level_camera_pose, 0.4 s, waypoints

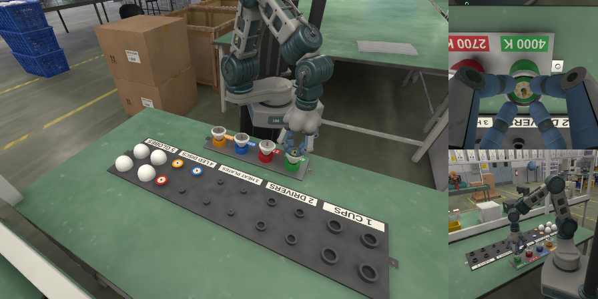R 224 488 559, 0 100 0, 29 0 -96, 30, tips 0 -25 156, 24 0 156, 0 24 156, -24 0 156. Base. Camera 575, -2 66 75, 100 3 0
R556622390500600500529500404030t500500500i500500500m500500500r500500500 B500500500

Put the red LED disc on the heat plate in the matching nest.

R546616388500600500529500404047t500492501i510500502m500509502r490500502
